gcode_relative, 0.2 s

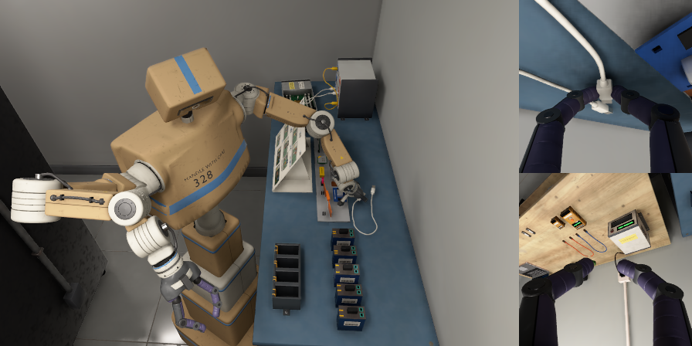R 433 -418 448, 56 -5 -83, 9 100 0, 25, tips 0 -21 146, 0 21 146. L 450 485 23, 14 56 -82, -97 24 0, 10, tips 0 13 146, 0 -14 147. Base. Camera 777 -627 1248, -45 57 -69, 82 57 -6

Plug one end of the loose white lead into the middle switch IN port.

T1 G91 G1 X-0.6 Y0.0 Z0.2 A0.0 B0.0 C0.0 S25.1
T2 G91 G1 X-1.1 Y-5.9 Z18.8 A0.0 B0.0 C-0.3 S0.0
T2 M100 (thumb) 0.0 4.6 2.5
T2 M100 (index) 0.0 -4.9 3.6
